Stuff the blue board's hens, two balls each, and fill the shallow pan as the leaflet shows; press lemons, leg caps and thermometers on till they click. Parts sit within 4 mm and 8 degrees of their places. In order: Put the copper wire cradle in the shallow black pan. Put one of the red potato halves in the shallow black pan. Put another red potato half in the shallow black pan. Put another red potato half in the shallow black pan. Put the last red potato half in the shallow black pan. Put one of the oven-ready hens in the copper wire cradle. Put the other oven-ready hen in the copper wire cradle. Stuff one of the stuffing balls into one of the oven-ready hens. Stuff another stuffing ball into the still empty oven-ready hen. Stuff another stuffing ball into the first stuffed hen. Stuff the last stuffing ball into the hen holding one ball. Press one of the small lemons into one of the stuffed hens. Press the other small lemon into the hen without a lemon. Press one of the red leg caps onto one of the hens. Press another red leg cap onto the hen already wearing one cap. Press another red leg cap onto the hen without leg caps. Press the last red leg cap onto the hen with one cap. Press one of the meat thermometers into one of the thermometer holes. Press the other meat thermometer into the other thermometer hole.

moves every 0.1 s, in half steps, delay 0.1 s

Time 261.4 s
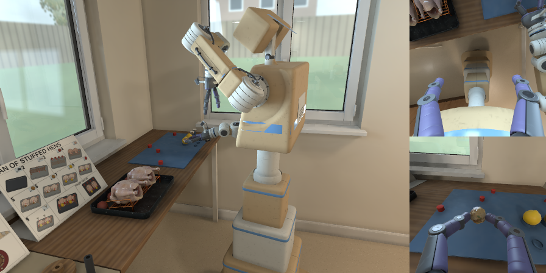C519 R472641639408532521522500597026t500479646i500522647e592613614 L507575562500600500544500590126t500575646i500426647e494499509

B486554500
B485558500
B483562500
B483564500
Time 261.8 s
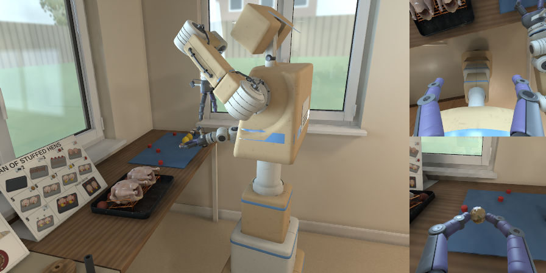C519 R467641614408532521522500597026t500479646i500522647e587613588 L502576537500600500544500590126t500575646i500426647e490499483

B483564500
B482567500
B482568500
B482567501
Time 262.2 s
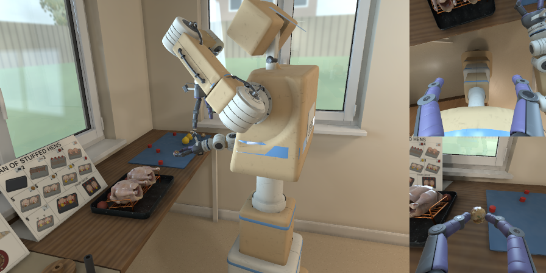C519 R462641588408532521522500597026t500479646i500522647e583613566 L497575511500600500544500590126t500575646i500426647e486499461

B482566501
B482566500
B483564500
B484561500
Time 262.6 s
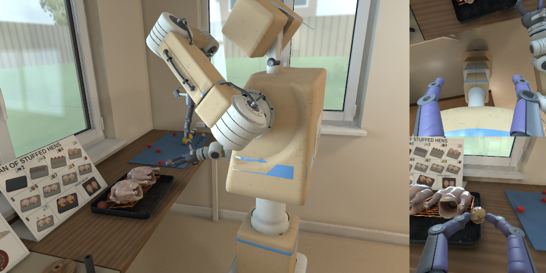C519 R455641555408532521522500597026t500479646i500522647e576613530 L491575477500600500544500590126t500575646i500426647e479499425

B484559500
B485555500
B486552500
B487547500
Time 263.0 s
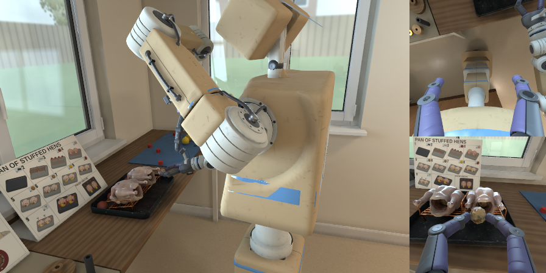C519 R450641529408532521522500597026t500479646i500522647e571613505 L486575452500600500544500590126t500575646i500426647e474499399

B488543500
B490539500
B491534500
B492527500
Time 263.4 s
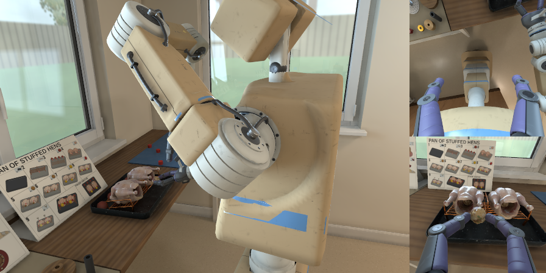C519 R447641512408532521522500597026t500479646i500522647e568613487 L483575434500600500544500590126t500575646i500426647e470499382

B494522500
B496516500
B497510500
B499505500
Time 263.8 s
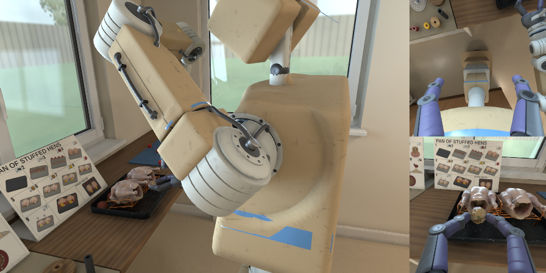C519 R445641504408532521522500597026t500479646i500522647e566613479 L481575427500600500544500590126t500575646i500426647e469499374

hold
hold
hold
hold
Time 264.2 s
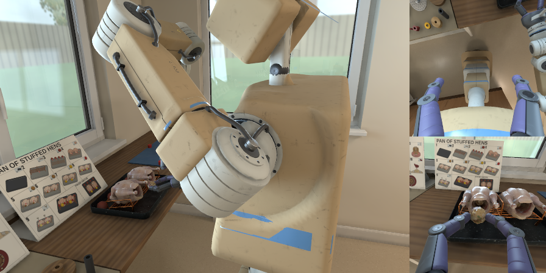C519 R445641504408532521522500597026t500479646i500522647e566613479 L481576427500600500544500590126t500575646i500426647e469499374

hold
hold
hold
R486510504500502500500
R469522510
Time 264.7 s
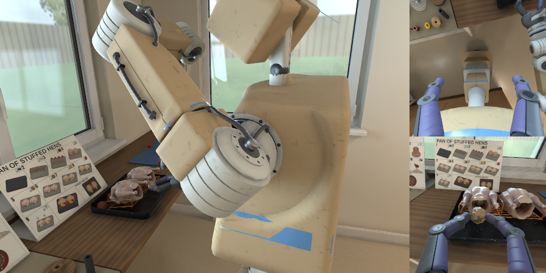C519 R445641504408532521522500597026t500479646i500522647e566613479 L481575427500600500544500590126t500575646i500426647e469499374

R456526512500502500500
R452528512500504500500
R456522510
R463512509
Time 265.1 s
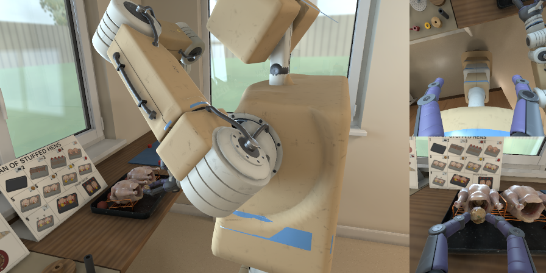C519 R435648508408532523525500597026t500479646i500522647e552611478 L481576427500600500544500590126t500575646i500426647e469499374

R473506508
R480502503
R488498500
hold
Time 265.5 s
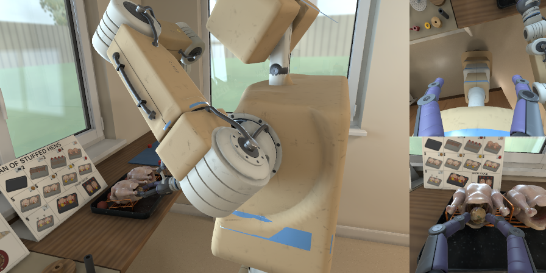C519 R429650509408532523525500597026t500479646i500522647e546609478 L481575427500600500544500590126t500575646i500426647e469499374

R502496497
hold
hold
hold
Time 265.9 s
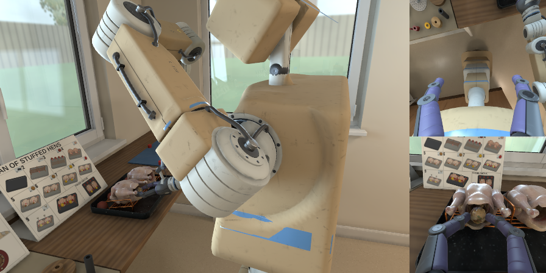C519 R429650509408532524525500597026t500479646i500522647e546609478 L481575427500600500544500590126t500575646i500426647e469499374

R501498498t500506498i500491497
R503502499i500492498
R504504497t500505499i500493499
R505504496i500494499
R506504497t500504499
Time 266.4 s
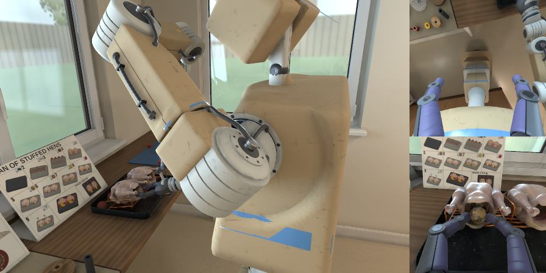C519 R430651509408532524525500597027t500479646i500522647e545609478 L481575427500600500544500590126t500575646i500426647e469499374

R506504497i500494498
R504504497
R502500497i500496499
R499494497
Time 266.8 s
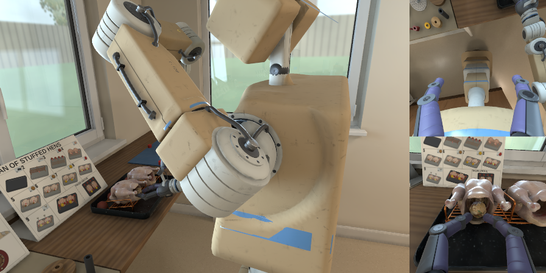C519 R430653509408532524525500597018t500482645i500517645e546610478 L481576427500600500544500590126t500575646i500426647e469499374

hold
R497492498
R497490498i500499500
R497490498
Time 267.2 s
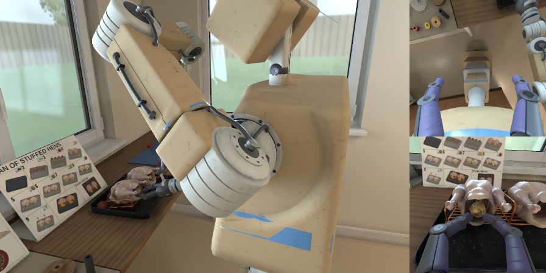C519 R429652509408532524525500597018t500483645i500517646e545609478 L481575427500600500544500590126t500575646i500426647e469499374

R498492499
Rt500500501i500500501
Ri500499500
Rt500501500i500498500
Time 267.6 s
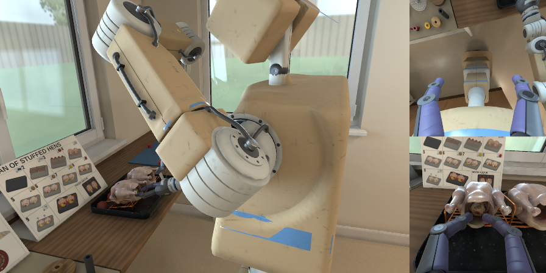C519 R429651509408532524525500597016t500483646i500516646e545609478 L481575427500600500544500590126t500575646i500426647e469499374

hold
R504494497t500497500i500504501
R517488494
R536484488t500496501i500506501
R552476485
